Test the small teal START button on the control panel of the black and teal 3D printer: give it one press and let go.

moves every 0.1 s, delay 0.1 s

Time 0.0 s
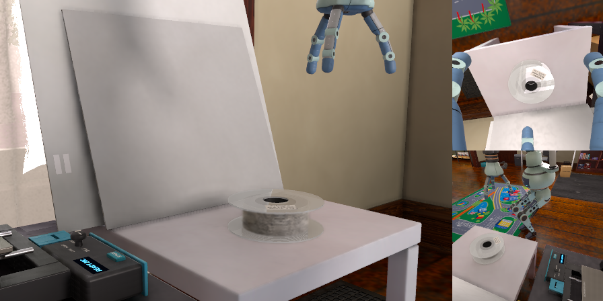C509 R549497456501600499400501499142t500418647i571541647m429541647e603389405

hold
Rt500508503i497498502m503498502
Rt500537510i482492507m517490507
Rt500569507i462482510m536479510
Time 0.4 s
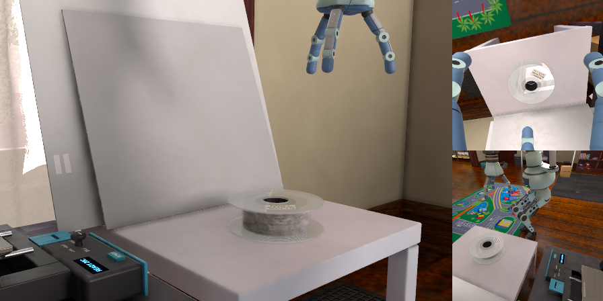C509 R549497456501600499400501499142t500423648i570540648m430540648e603389405

Rt500591489i451476507m547472507
Rt500579476i456478502m543475502
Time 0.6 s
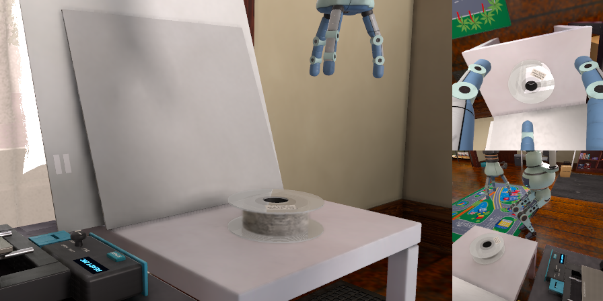C509 R549497456501600499400501499082t500467657i548530655m451528655e603389405

Rt500546478i473486499m526484499
Rt500518488i494497500m506496500
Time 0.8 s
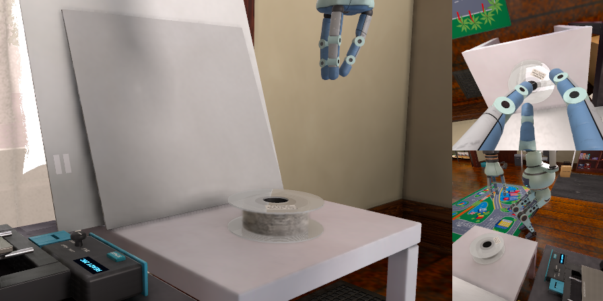C509 R549497456501600499400501499031t500525637i518515656m480511656e603389405

Rt500505496i498499499m502499499
Rt500495504i494495492m504498492
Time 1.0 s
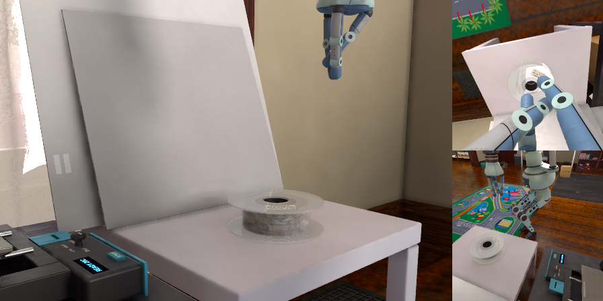C509 R549497456501600499400501499033t500529634i517515656m481510656e603389405

Rt500482510i495493473m507497474
Rt500473513i499495458m501500458
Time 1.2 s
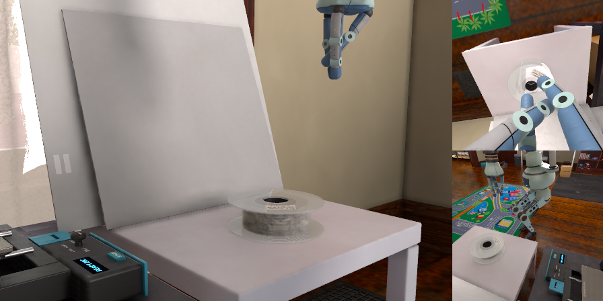C509 R549497456501600499400501499022t500527636i511511652m486507652e603389405

Rt500480508i508501462m495503462
hold
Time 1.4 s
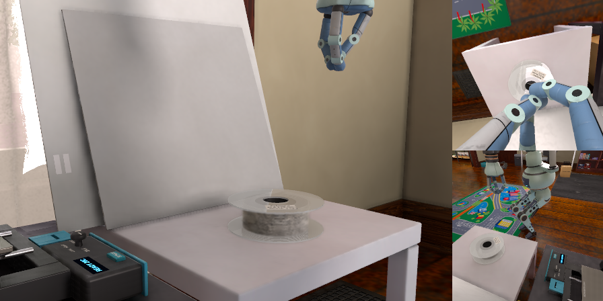C509 R549497456501600499400501499015t500517639i514505627m486505627e603389405

Rt500491503i503504492m498503490
Rt500494502i502502497m498502497
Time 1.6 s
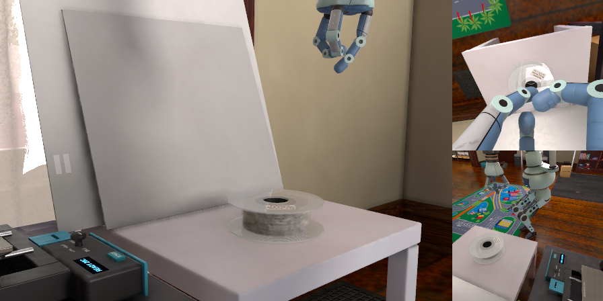C509 R549497456501600499400501499010t500504646i515508610m485508610e603389405

Rt500496501
R495502497501499501500
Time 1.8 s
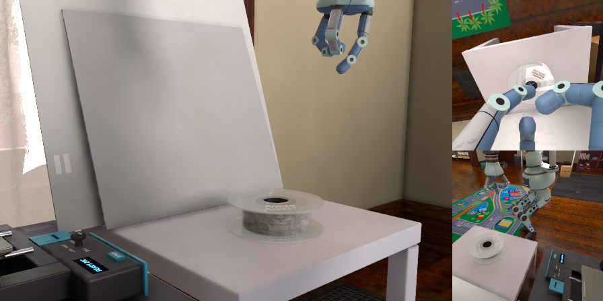C509 R549497456501600499400501499010t500501647i516510609m484509609e603389405

R487505494502497502500i500500499
R478509489503494502500
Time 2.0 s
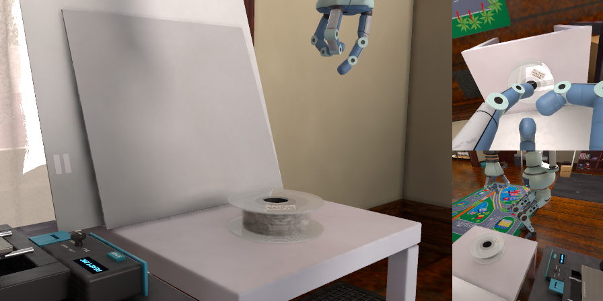C509 R547498455499600501400499498010t500500647i517510609m483510609e602389405

R469513484504492503500
R462517480505491505500
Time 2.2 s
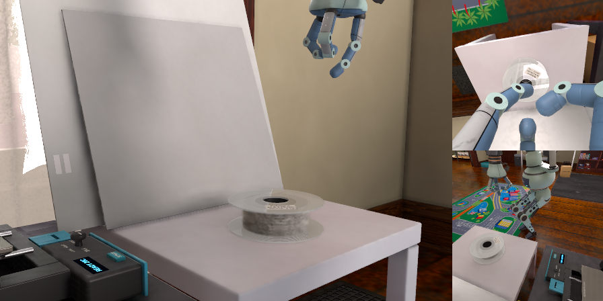C509 R542500453498600503400498493010t500500647i517510609m483510609e599391403

R457519478505489506500
R455520477505488506500
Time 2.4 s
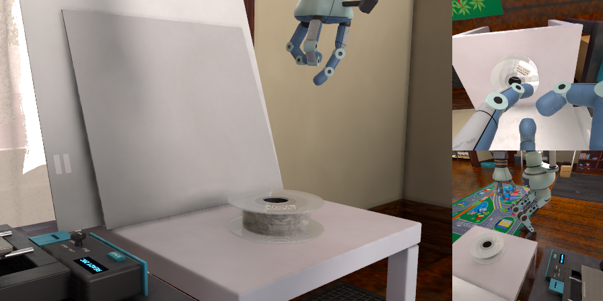C509 R533504448494600506401495485010t500500647i517510608m483510609e594393402

R455521477506488506500
R455522477506488507500
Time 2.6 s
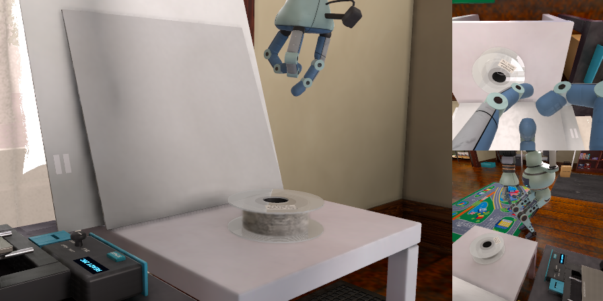C509 R520510442488599510404491474010t500500647i517510608m483510609e589396399

R455522477506489507500
R455523477506489507500
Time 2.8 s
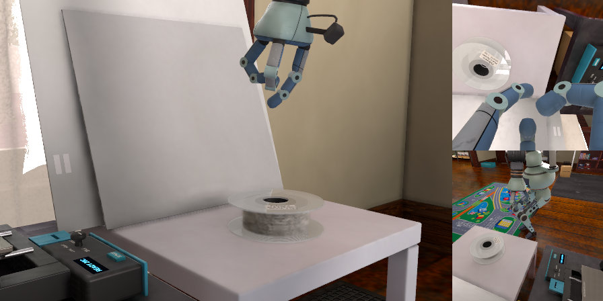C509 R513513438483598513406488467010t500500647i517510608m483510609e584401397

R455524477506488506500
R456525478506488506500
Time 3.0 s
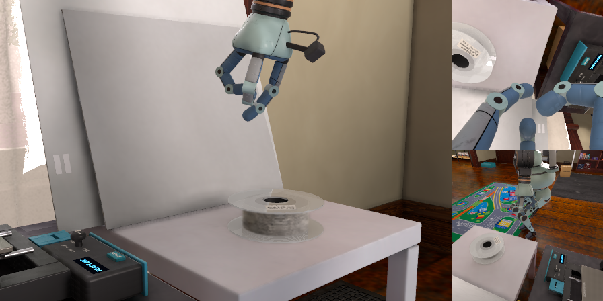C509 R503519433478596515410486459010t500500647i517510608m483510609e579406395

R457526479506488507500
R457527479506488507500
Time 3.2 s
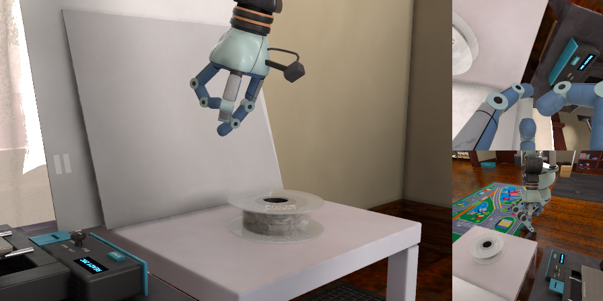C509 R493524428472595517415484450010t500500647i517510608m483510609e574413392

R458528479506488507500
R460531480506488507500
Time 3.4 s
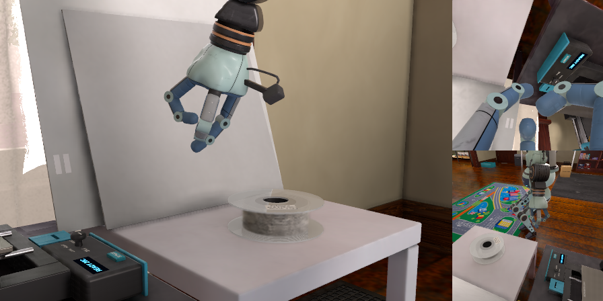C509 R483530423466592518421482442010t500500647i517510608m483510609e569420389

R461533481507489506500
R465534483506489506500
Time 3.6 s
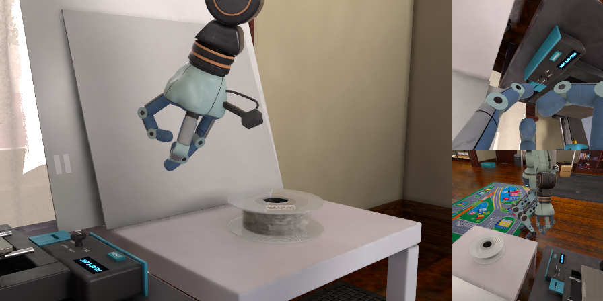C509 R472539418459589519429482432010t500500647i517510608m483510609e565430386

R470535485505490506500
R478532490505492506500
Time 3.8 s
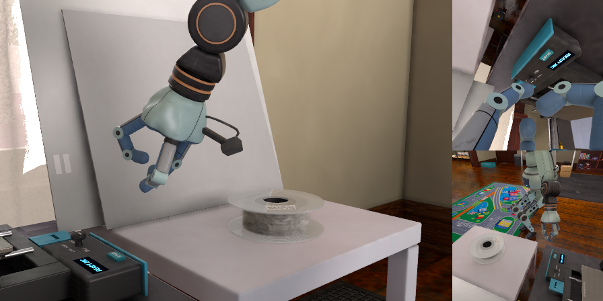C509 R467544415455587519434482427010t500500647i517510608m483510609e562440383

R485530494504493505500
R491525497503494503500
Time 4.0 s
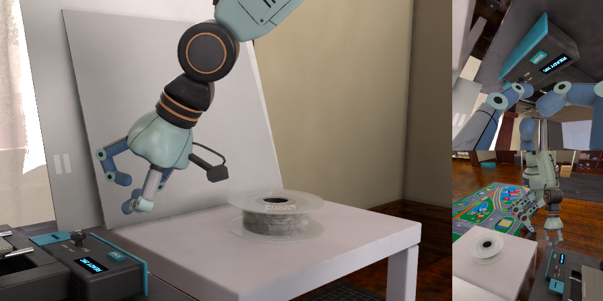C509 R462553412450585519440482422010t500500647i517510608m483510609e561449381

R496518500503496502500
R499511500502498502500
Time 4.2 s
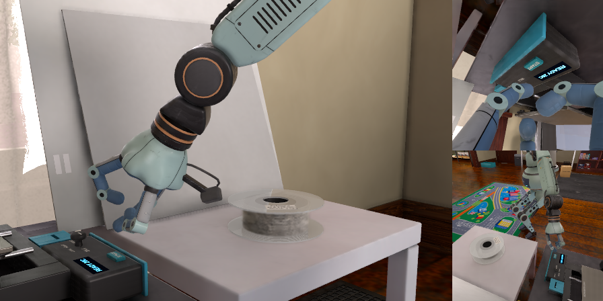C509 R461556412449584519442483420010t500500647i517510608m483510609e562454381

hold
hold
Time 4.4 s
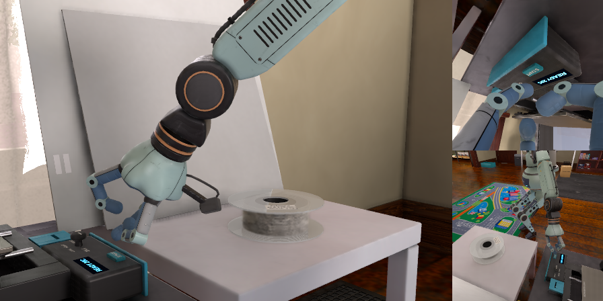C509 R461558412448583519443483420010t500500647i517510608m483510609e562455381

R500501501
R499505500
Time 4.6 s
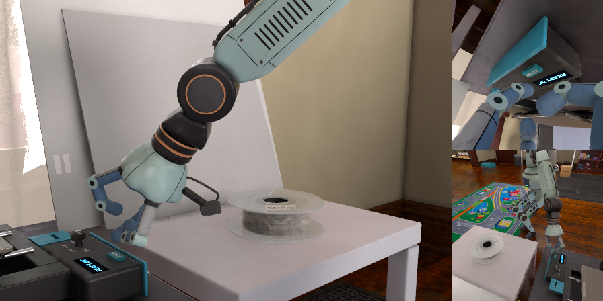C509 R461558412447583519443483420010t500500647i517510608m483510609e562455381

R499509499
R499509498
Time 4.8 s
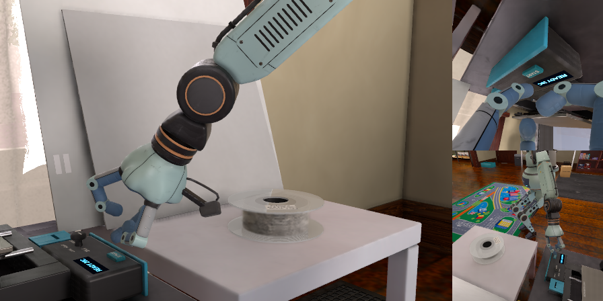C509 R461560412448583519443483420010t500500647i517510608m483510609e562458380

R500508499
R500508500
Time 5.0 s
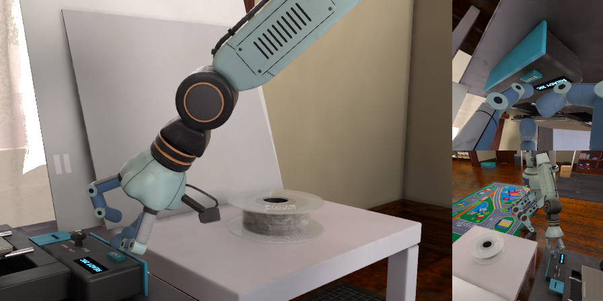C509 R461562411447583519443483420010t500500647i517510608m483510609e562460380

R500508501
R500508500
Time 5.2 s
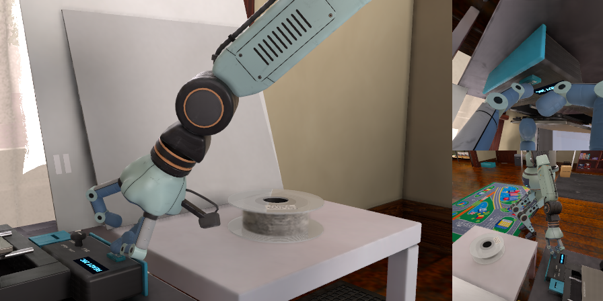C509 R460563412447583519443483420010t500500647i517510608m483510609e562462380

R500508499
R500510499
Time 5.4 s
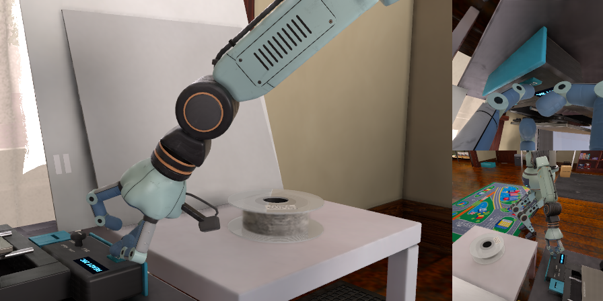C509 R460564412447583519443482420011t500502645i517510608m483510609e562463379

Rt500496503
R502502498
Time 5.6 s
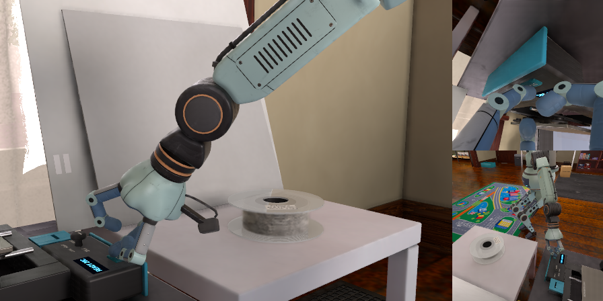C509 R460564412447582520443482420013t500505643i517510608m483510609e563464379

R502493498
R501480499t500493504
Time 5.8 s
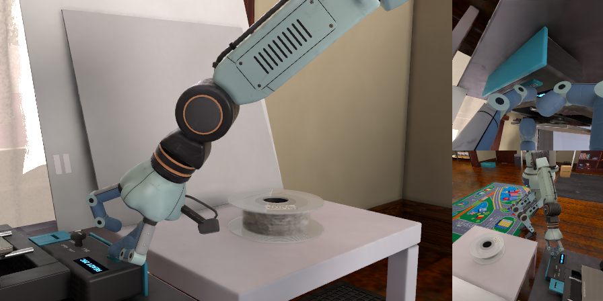C509 R460564412447583519443482420012t500503645i517510608m483510609e562461380

R500467500t500494503
R500462499t500499500
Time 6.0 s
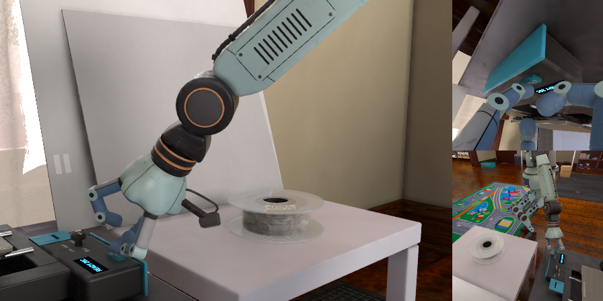C509 R460559412447583519443483420011t500499648i517510608m483510609e561453381

R500464499t500502499
R500471500
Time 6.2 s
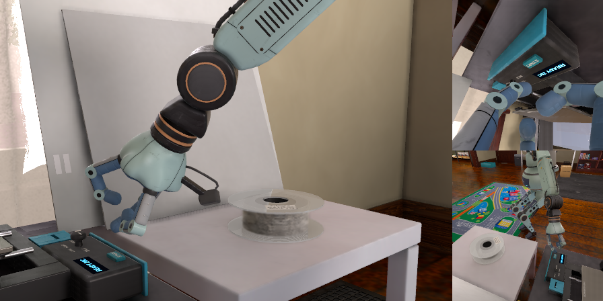C509 R460550411447583520443483420011t500498648i517510608m483510609e561445381

R501480500
R501490500
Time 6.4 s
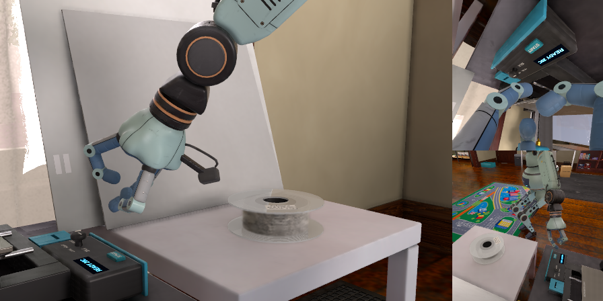C509 R460544411447583519443483420010t500500647i517510608m483510609e562440382

hold
hold
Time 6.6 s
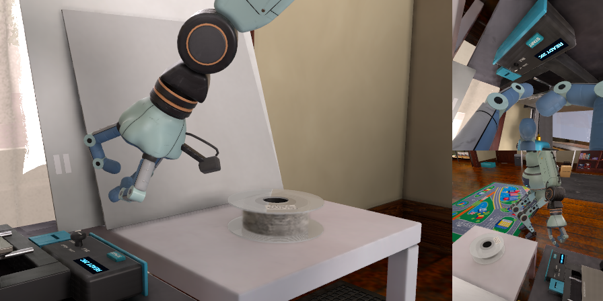C509 R460543411447583519443483420010t500500647i517510608m483510609e562439382

hold
Rt500496502i501500504m500500504
Rt500476507i508505521m492505521
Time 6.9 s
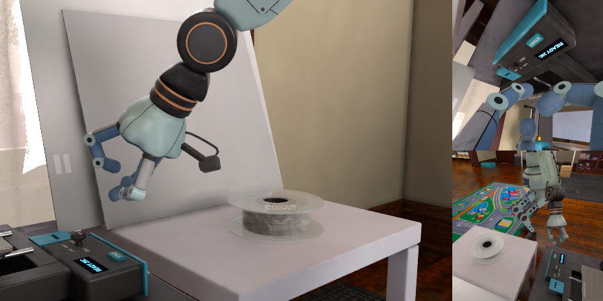C509 R460543411447583519443483420010t500500647i517510609m483510609e562439382

Rt500453508i529517537m471516537
Rt500435500i543525533m457525533
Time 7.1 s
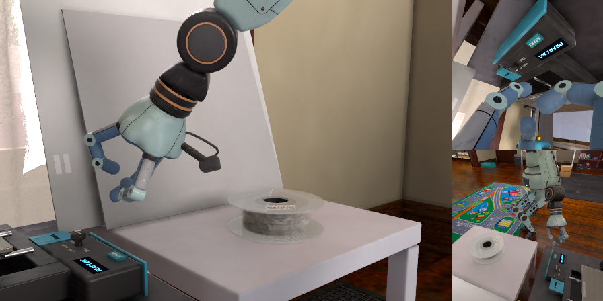C509 R460543411447583519443483420024t500486652i520512621m480512622e562439382

Rt500443494i546526517m455526517
Rt500463492
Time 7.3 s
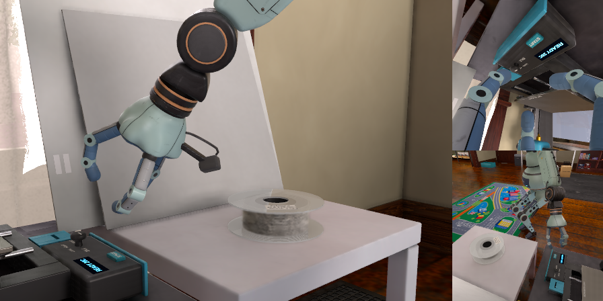C509 R460543412447583519443483420114t500435652i557533648m443533648e562439382

Rt500483494i514508498m486508498
hold
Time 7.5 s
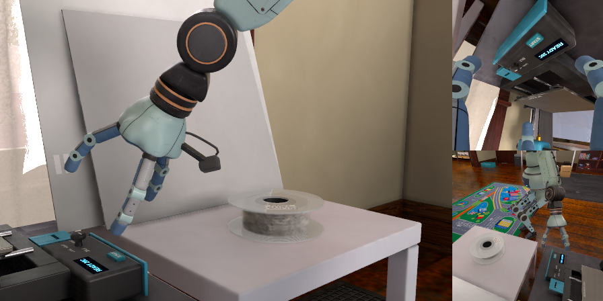C509 R460543412447583519443483420141t500422648i569539647m432539648e562439382

Rt500498499
Ri501501500m499501500
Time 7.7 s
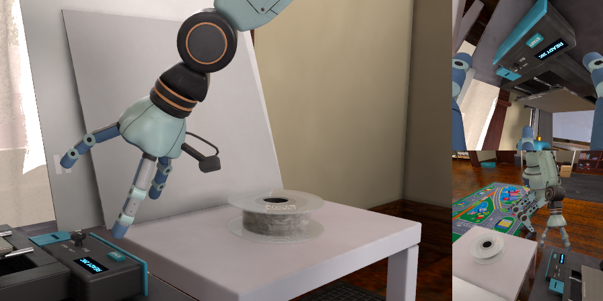C509 R460543412447583519443483420142t500419647i570540647m430540647e562439382

hold
hold
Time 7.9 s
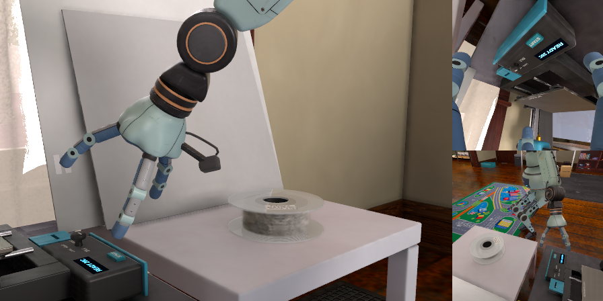C509 R460543412447583519443483420142t500418647i571541646m429541647e562439382

hold
hold
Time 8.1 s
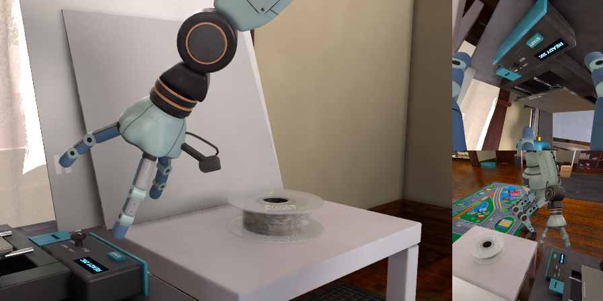C509 R460543412447583519443483420142t500418647i571541647m429541647e562439382

hold
hold
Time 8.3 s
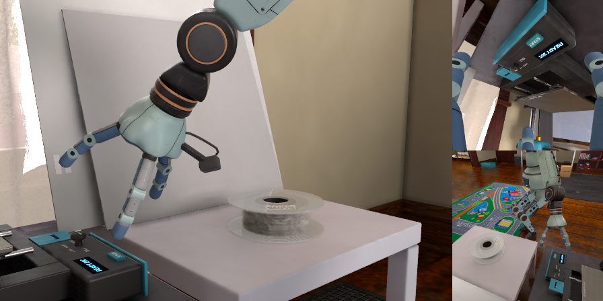C509 R460543412447583519443483420142t500418647i571541647m429541647e562439382

hold
hold
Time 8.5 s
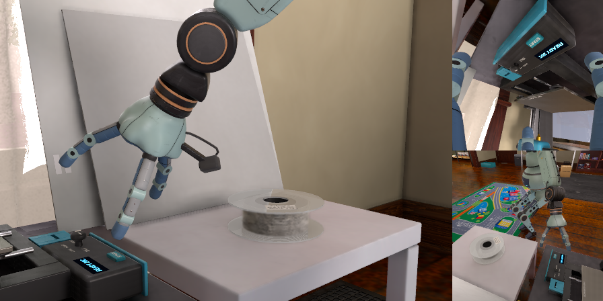C509 R460543411447583519443483420142t500418647i571541647m429541647e562439382

done
